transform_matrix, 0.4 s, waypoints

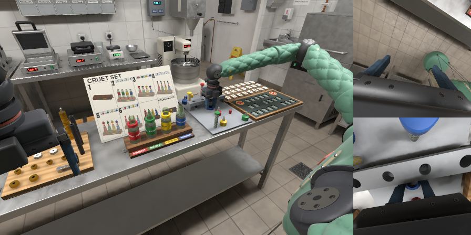R 731 -162 877, 0 0 -100, -21 -98 0, 40. L 440 647 1144, 0 0 -100, 0 -100 0, 110. Base. Camera 142 589 1402, 65 -54 -54, -64 -77 0
right matrix: 0.978 -0.210 0.002 0.731 -0.210 -0.978 -0.002 -0.162 0.002 0.001 -1.000 0.877; gripper: 0.040
left matrix: 1.000 0.000 -0.003 0.440 0.000 -1.000 -0.002 0.647 -0.003 0.002 -1.000 1.144; gripper: 0.110
base: 0.000 0.000 0.000

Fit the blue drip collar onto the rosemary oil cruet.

right matrix: 0.978 -0.211 0.007 0.729 -0.211 -0.978 -0.001 -0.153 0.007 0.000 -1.000 0.941; gripper: 0.030
left matrix: 1.000 0.000 -0.002 0.440 0.000 -1.000 -0.001 0.647 -0.002 0.001 -1.000 1.144
